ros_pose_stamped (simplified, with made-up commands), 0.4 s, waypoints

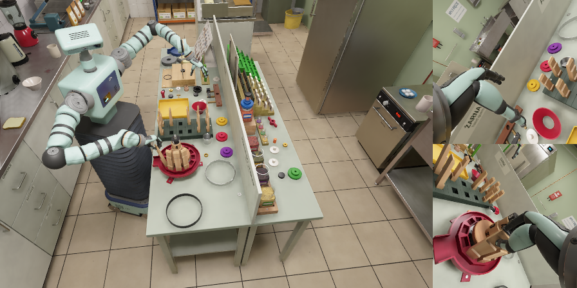R 418 -200 229, 20 11 -97, 56 80 20, 5, tips 13 31 104, 18 49 105, 4 48 105. L 492 344 344, 0 0 -100, -100 0 0, 81, tips 13 10 103, 18 -89 104, 3 -90 105. Base. Camera 937 -976 1221, -16 65 -74, 97 24 0
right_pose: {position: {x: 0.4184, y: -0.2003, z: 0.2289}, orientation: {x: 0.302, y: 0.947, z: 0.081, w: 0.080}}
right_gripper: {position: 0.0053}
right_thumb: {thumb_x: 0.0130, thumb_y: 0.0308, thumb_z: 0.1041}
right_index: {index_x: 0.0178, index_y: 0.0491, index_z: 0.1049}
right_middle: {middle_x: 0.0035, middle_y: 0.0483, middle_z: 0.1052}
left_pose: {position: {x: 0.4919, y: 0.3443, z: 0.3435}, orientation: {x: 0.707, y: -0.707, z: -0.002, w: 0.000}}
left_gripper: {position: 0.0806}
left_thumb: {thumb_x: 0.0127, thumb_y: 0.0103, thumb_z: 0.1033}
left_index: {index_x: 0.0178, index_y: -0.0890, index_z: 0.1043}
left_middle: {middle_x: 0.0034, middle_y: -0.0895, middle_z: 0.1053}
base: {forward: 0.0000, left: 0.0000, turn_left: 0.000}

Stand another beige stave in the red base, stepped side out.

right_pose: {position: {x: 0.4460, y: -0.1923, z: 0.2175}, orientation: {x: 0.305, y: 0.951, z: 0.037, w: 0.019}}
right_gripper: {position: 0.0000}
right_thumb: {thumb_x: 0.0137, thumb_y: 0.0435, thumb_z: 0.0996}
right_index: {index_x: 0.0168, index_y: 0.0424, index_z: 0.1029}
right_middle: {middle_x: 0.0038, middle_y: 0.0425, middle_z: 0.1025}
left_pose: {position: {x: 0.4928, y: 0.3440, z: 0.3431}, orientation: {x: 0.707, y: -0.707, z: -0.001, w: 0.001}}
base: {forward: -0.0001, left: 0.0001, turn_left: 0.000}
